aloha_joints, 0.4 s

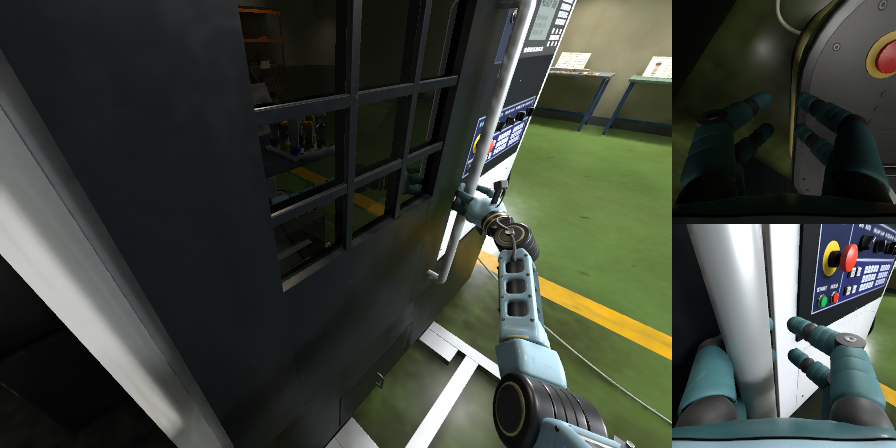R joints 45 4 19 63 -135 28 -142, 785 -351 972, 100 5 0, 5 -100 0, 12, tips 19 -18 130, 19 11 129, -19 12 128, -19 -16 129. L joints -11 13 -45 34 3 -17 134, 85 236 293, 0 0 -100, 0 -100 0, 22, tips 18 19 131, 19 -19 131, -19 -19 131, -19 19 131. Torso joints 594. Base. Head 0 34. Camera 140 2 1313, 82 0 -57, 0 -100 0
[-0.190, 0.222, -0.793, 0.590, 0.049, -0.303, 2.338, 0.20, 0.018, 0.019, 0.131, 0.019, -0.019, 0.131, -0.019, -0.019, 0.131, -0.019, 0.019, 0.131, 0.786, 0.075, 0.335, 1.099, -2.365, 0.484, -2.475, 0.11, 0.019, -0.018, 0.130, 0.019, 0.011, 0.129, -0.019, 0.012, 0.128, -0.019, -0.016, 0.129, 0.594, 0.000, 0.000, 0.000, -0.001, 0.600]

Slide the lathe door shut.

[-0.190, 0.223, -0.793, 0.594, 0.049, -0.308, 2.338, 0.20, 0.018, 0.019, 0.131, 0.019, -0.020, 0.131, -0.019, -0.018, 0.131, -0.019, 0.019, 0.131, 0.909, 0.135, 0.315, 0.865, -2.287, 0.361, -2.565, 0.20, 0.019, -0.021, 0.131, 0.019, 0.018, 0.130, -0.019, 0.019, 0.130, -0.019, -0.020, 0.131, 0.594, 0.000, 0.000, 0.001, 0.000, 0.601]
